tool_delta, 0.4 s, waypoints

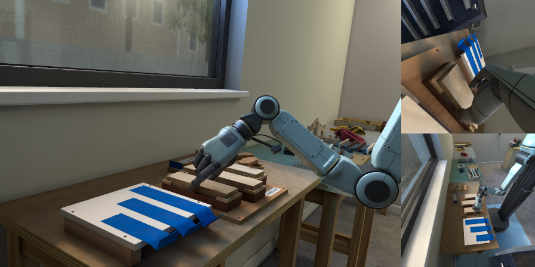R 29 292 889, -44 84 31, -56 1 -83, 37, tips 20 17 149, 19 93 150, 8 54 76, -13 52 68. Base. Camera 304, 1 18 98, 100 -8 0

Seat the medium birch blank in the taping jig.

R501499501500500500504t500497500i500503500m500499501r500500500 B500500500
